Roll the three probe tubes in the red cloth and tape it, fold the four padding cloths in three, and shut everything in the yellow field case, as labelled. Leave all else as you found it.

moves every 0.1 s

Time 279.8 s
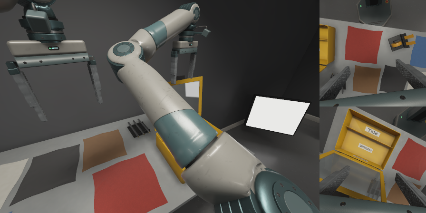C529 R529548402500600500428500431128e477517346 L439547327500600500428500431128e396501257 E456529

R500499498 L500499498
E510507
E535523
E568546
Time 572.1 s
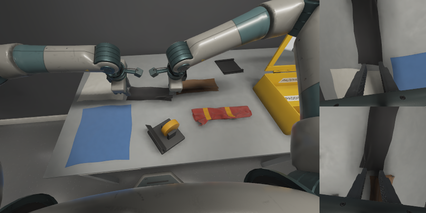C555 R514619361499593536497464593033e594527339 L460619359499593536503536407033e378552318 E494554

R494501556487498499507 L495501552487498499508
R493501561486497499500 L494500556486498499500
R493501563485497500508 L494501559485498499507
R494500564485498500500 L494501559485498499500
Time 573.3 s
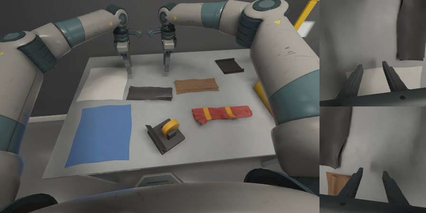C555 R510620405500600499491501600054e570538346 L456620400501600500509500400054e406551331 E494554

hold
hold
hold
B498501500
B493506500
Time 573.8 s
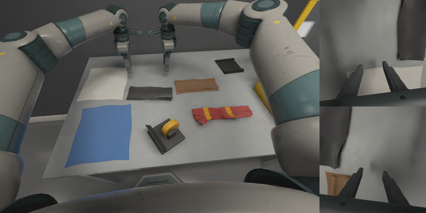C555 R510620405500600500491500600054e570538346 L456620400500600500509500400054e406551331 E494554

B485512500
B476519500
B467525500
B460530500
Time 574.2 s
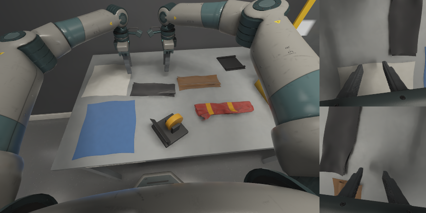C555 R509620405500600500491500600054e568538343 L456620400500600500509500400054e403551328 E494554

R499498498 B455535500
B450538500
B447541500
B444543500
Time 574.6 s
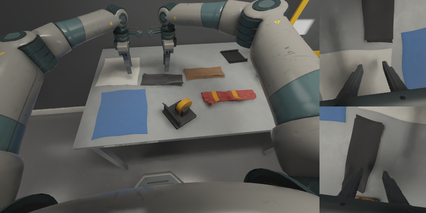C555 R510620405500600500491500600054e570538345 L456620400500600500509500400054e406551331 E494554

B443544500
B443543500
B445542500
B449540500
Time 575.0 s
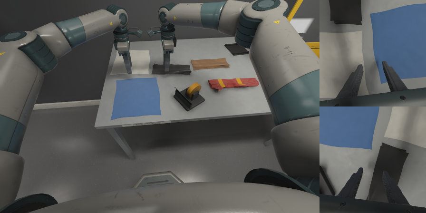C555 R510619406500600500491500600054e570539346 L456619401500600500509500400054e406551331 E494554

B453536500
B458532500
B464527500
B472521500
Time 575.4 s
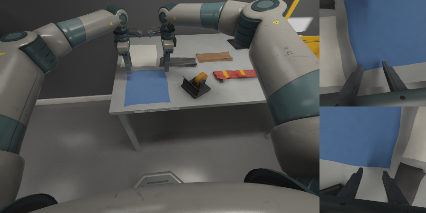C555 R510619406501600500491500600054e570539347 L456620401500600500509500400054e406552332 E494554

B481515500
B489509500
hold
hold
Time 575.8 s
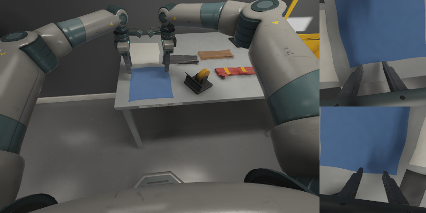C555 R510620406501600500491500600054e570539347 L456620401500600500509500400054e407552332 E494554

hold
hold
hold
hold
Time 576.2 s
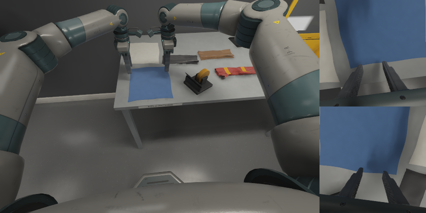C555 R510620405500600500491500600054e570538346 L456620400500600500509500400054e406551331 E494554

hold
hold
hold
hold
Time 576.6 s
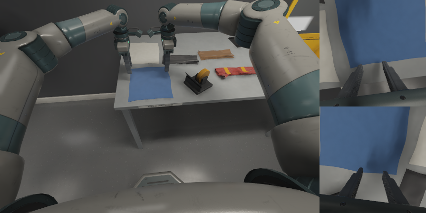C555 R510620405500600500491500600054e570538346 L456620401500600500509500400054e406551331 E494554

R502503498 L501503498
R503508499500500500503 L503508498500500500503
R505518499 L505518498
R506525500500499500500 L506525499
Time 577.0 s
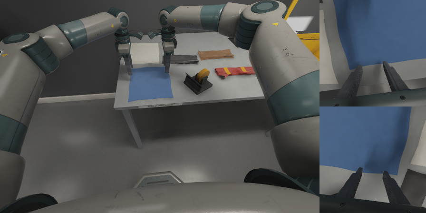C555 R511623406500600500491500600057e570540346 L457623401500600500509500400057e406553331 E494554

R505531499 L505531499
R504532499 L504532499
R502527499 L502527498
R501521499500500500495 L501521498501499500495
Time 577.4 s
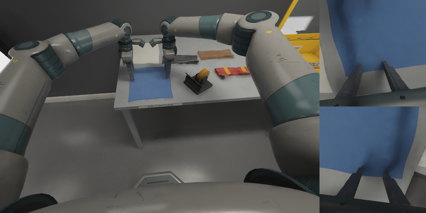C555 R512632406500600500491500600057e571545346 L458632400500600499509499400056e408558331 E494554

R501512497 L501513497
R500507496500500500489 L500506496501500500494
R501502495 L501502495500500500500
R501502494500500500493 L501502494500500500493
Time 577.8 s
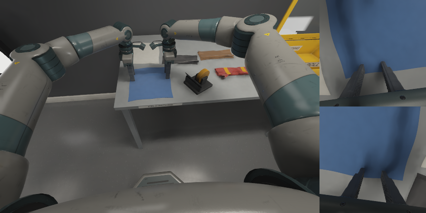C555 R512634405500600500491500600046e571547347 L458634400500600500509500400046e407560331 E494554

R501501494 L501502494
R501501494500500500494 L501502494500500500495
R501501494 L500502494
R501501494500500500495 L500502494500500500494
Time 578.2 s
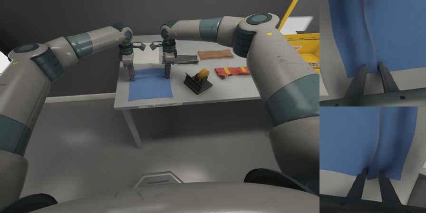C555 R512634404500600500491500600028e572547347 L458634399500600500510500400028e406560331 E494554

R501501494 L500502493
R501501494500500500494 L500502494500500500494
R501501493 L500502493
R502501494500500500494 L500502494500500500495
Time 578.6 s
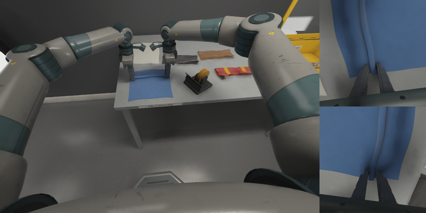C555 R512634402500600500491500600016e573546346 L458634397500600500509500400017e405560331 E494554

R502501493 L501502493
R501501494500500500494 L501502494500500500494
R501501493 L501502493
R501501494500500500495 L500502494499500500495
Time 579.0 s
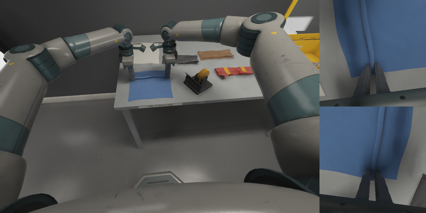C555 R512634401500600501491499600012e575546346 L458634396500600501509501400012e404560330 E494554

R501501493 L500502493
R501501494499500500495 L500502494499500500495
R501501494499500500495 L500502494500500500495
R501501495499500500495 L500502495500500500495
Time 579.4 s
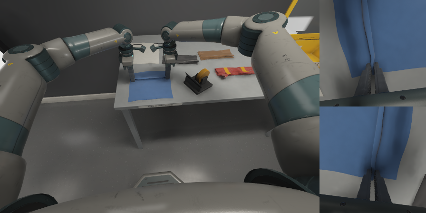C555 R512634399500600500491500600009e576546346 L459634394500600500510500400009e403560330 E494554

hold
R501501497500500500500
hold
hold
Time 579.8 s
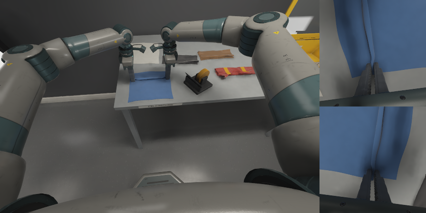C555 R512634399500600500490500600009e576546346 L459634394500600500509500400009e403560330 E494554

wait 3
R501499498 L499499497
R502495497501500500500 L499496496501500500500
R502489494502500500500 L499489494502500500500
R502481492504500500500 L499481491504500500500
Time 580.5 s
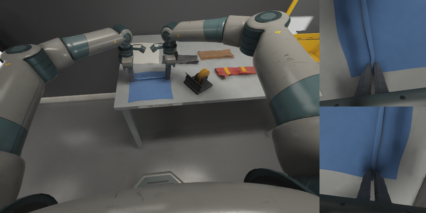C555 R512634398500600501490499600009e577545345 L459634393500600501509501400009e402559329 E494554

R502475487506500500500 L500474487506500500500
R502472483508500501500 L501472482508500501500
R503473478509500501500 L501472478509500501500
R502474475511500501500e523475491 L502475475511500501500
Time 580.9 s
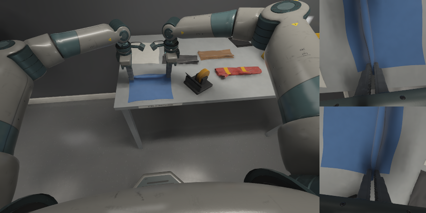C555 R513627395499600507490492599009e584538344 L459627390499600507510507401009e395555327 E494554

R503479473512500501500e523475490 L502479473512500501500
R502483470513500501500e522479490 L502483471513500501500
R503488468513500501500e520484491 L502488468513500501500
R503491467513500502500 L502491467514500501500
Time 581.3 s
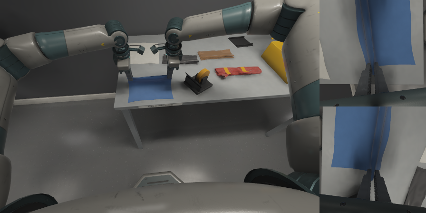C555 R514620386498597523491477597009e591531340 L459620381498597522509523403009e387552323 E494554

R503494467514500502500 L503494467514500502500
R503497467514500502500 L503497467514500502500
R502502467514500501500 L502502467514500502500
R502506467514500501500 L502506468514500502500
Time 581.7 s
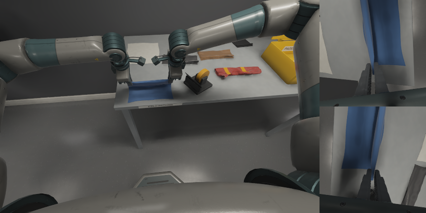C555 R514619376497593537491463592009e596529338 L460619371496593537509538408009e382552320 E494554

R502510468514500501500 L502510468514500502500
R503513469515500502500e498514503 L502513469514500502500
R502516471515500502500e494519506 L502516471514500501500
R502518474514500502500 L502518474514500501500
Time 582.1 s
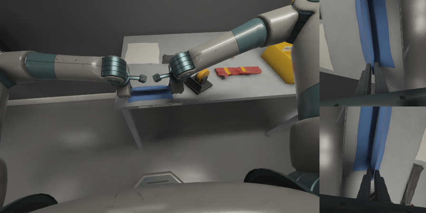C555 R515623367495586551492448585009e596532339 L460623362495586551508552415009e380557319 E494554

R501520479511500501500 L502520479512500501500
R501521485508500501500 L501521484509500501500
R500518490505500501500 L501519490e503518500
R500514494 L500514494e503510500
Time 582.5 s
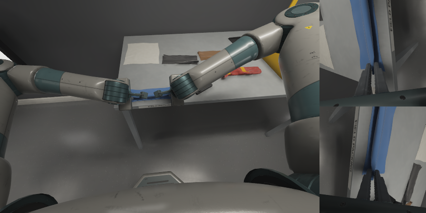C555 R515629362494580560492440580009e593541341 L461629357494580560508560421009e381565319 E494554

R501508496502500500500 L500508497
R501504498 L500503498501500500500
hold
hold
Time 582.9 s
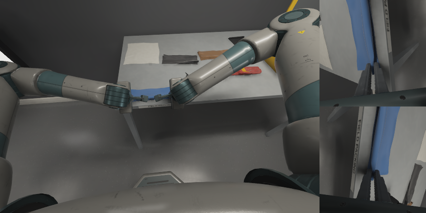C555 R515632361494579561492438578009e593543342 L461632356494579561508562422009e382565319 E494554

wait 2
R500499499
hold
R500499500 L500499500
R500499501
L500499501
R500498502500500500510 L500499501500500500510
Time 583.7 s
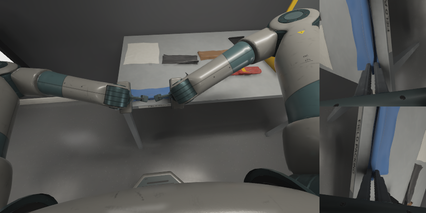C555 R515632361494579561492438578009e593543342 L461632356494579561508562422009e382566319 E494554

R500498502500500500506 L500498502500500500506
R500499501500500500504 L499499501499500500504
R500498503500500500500 L500498503
R500496503 L500497502
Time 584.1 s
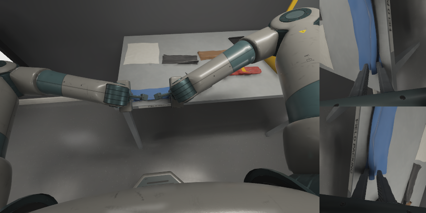C555 R515631362494579562492438578022e593543342 L461631357494579561508562422022e381565319 E494554

R500497500 L500497500
R500496496 L501496496
R501495488 L501495489
R502493482 L502493483
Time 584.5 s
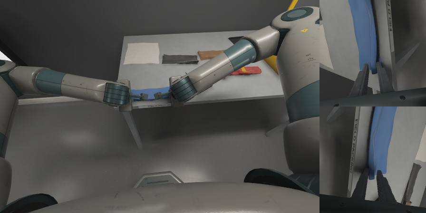C555 R515630362494579561492438578022e593542341 L461630356494579561508561421022e381564319 E494554

R502490481498500500503e498492499 L502490482498500500503
R502488484495500499504 L502487484496500500504
R501484489491500499500 L501483489492500500500
R501480493489500499500 L500480492489500499500
